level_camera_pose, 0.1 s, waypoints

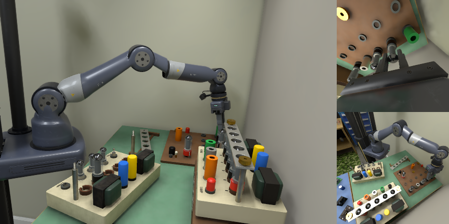R 263 365 1049, 20 97 -10, 44 0 90, 27. Base. Camera 1255, 2 29 96, 100 -7 0
R566591512520597490544500590027 B500500500

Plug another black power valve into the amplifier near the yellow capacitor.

R560580507520597490544500590001
